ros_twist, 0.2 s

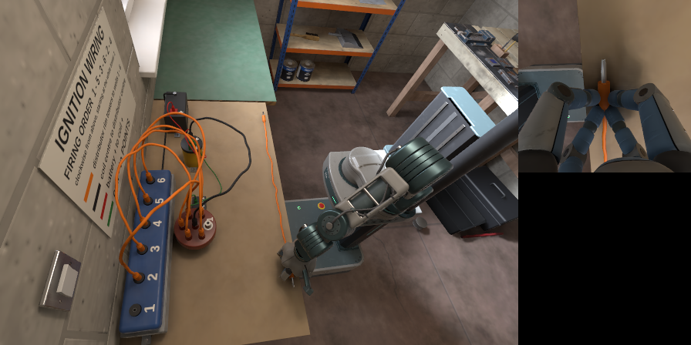R 382 300 839, 0 0 -100, 68 -73 0, 15, tips 0 -21 156, 19 0 156, 0 13 158, -14 0 158. Base. Camera 638 479 1715, -20 -53 -83, -98 15 14

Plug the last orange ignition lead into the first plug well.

twist: {linear: {x: 0.000, y: 0.000, z: 0.000}, angular: {x: 0.00, y: 0.00, z: 0.00}}
gripper: {position: 0.000}
thumb: {thumb_x: 0.000, thumb_y: 0.028, thumb_z: -0.017}
index: {index_x: -0.040, index_y: 0.000, index_z: -0.032}
middle: {middle_x: 0.000, middle_y: -0.038, middle_z: -0.035}
ring: {ring_x: 0.038, ring_y: 0.000, ring_z: -0.035}
cmd_vel: {linear: {x: 0.000, y: 0.000}, angular: {z: 0.00}}
